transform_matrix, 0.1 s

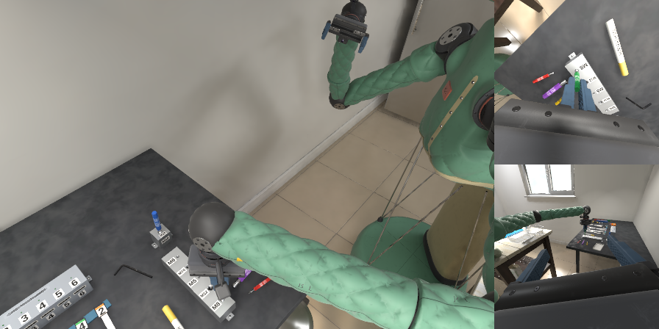R 513 -55 365, 23 97 -7, 95 -21 22, 110. L 773 655 100, 0 0 -100, 99 11 0, 9. Camera 661 1010 798, 11 -73 -68, -99 -14 -1
right matrix: -0.200 0.953 0.226 0.513 0.119 -0.205 0.971 -0.055 0.973 0.221 -0.072 0.365; gripper: 0.110
left matrix: -0.107 0.994 -0.004 0.773 0.994 0.107 0.001 0.655 0.001 -0.003 -1.000 0.100; gripper: 0.009

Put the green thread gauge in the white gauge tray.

right matrix: -0.201 0.953 0.226 0.513 0.118 -0.205 0.972 -0.054 0.972 0.222 -0.071 0.365
left matrix: -0.539 0.842 -0.005 0.774 0.842 0.539 -0.002 0.656 0.001 -0.005 -1.000 0.101; gripper: 0.006
